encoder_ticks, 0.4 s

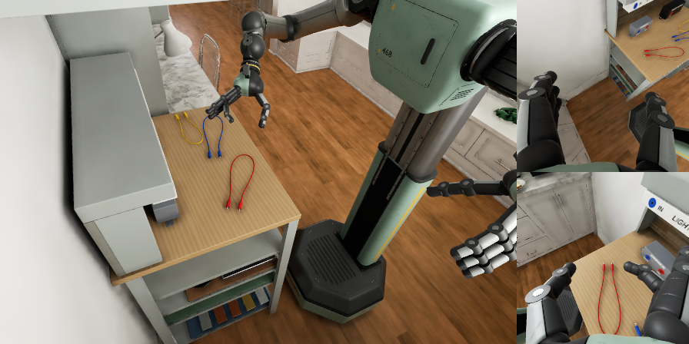R joints 24 56 -22 123 -59 -5 155, 516 -134 276, 39 71 -58, 88 -47 3, 71, tips 0 -51 145, 23 102 129, 0 38 140, -23 102 129. L joints 111 120 -80 140 -68 18 172, 386 403 414, 65 -34 -68, -56 -82 -13, 126, tips 0 76 145, 23 -74 147, 0 -74 147, -23 -74 147. Torso joints 922. Base. Camera 788 517 783, -32 -63 -71, -91 41 5
2325,2687,1800,3450,1372,1991,3810,71,0,-51,145,23,102,129,0,38,140,-23,102,129,3310,3414,1142,3637,1277,2258,4007,126,0,76,145,23,-74,147,0,-74,147,-23,-74,147,922,0,0,2048

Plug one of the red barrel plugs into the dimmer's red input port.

2346,2617,1724,3403,1369,1889,3760,42,0,-37,134,23,103,129,0,21,131,-23,103,129,3311,3415,1142,3637,1277,2259,4007,126,0,76,145,23,-74,147,0,-74,147,-23,-74,147,922,0,0,2048
